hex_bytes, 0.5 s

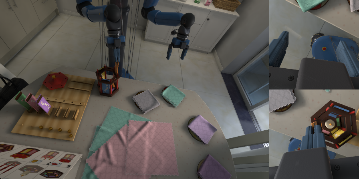R -23 500 554, 16 91 -39, -92 0 -39, 4. L 356 525 667, 4 97 -26, -99 0 -16, 94. Base. Camera 768, 13 81 58, 99 -15 0

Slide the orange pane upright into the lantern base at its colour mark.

66F808B6C800800800FFF800800800800800800000800800800
